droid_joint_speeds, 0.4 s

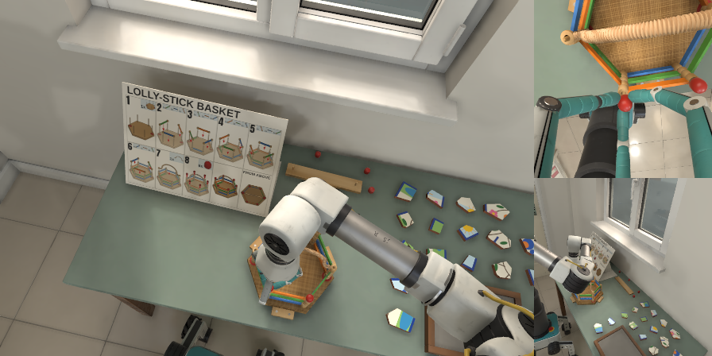R joints 53 38 -81 116 -116 92 16, 303 -63 128, -12 0 -99, -50 -86 6, 12, tips 0 -10 199, 12 7 199, -11 7 199. Torso joints 458. Base. Camera 115 -75 972, 46 12 -88, 36 -93 6

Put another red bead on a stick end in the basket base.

[-0.03, -0.01, -0.02, -0.03, -0.03, -0.03, -0.02, 1.00, 0.000, 0.000, 0.000, 0.000, 0.000, 0.000, 0.000, 0.000, 0.000, 0.000, 0.000, 0.000, 0.000]
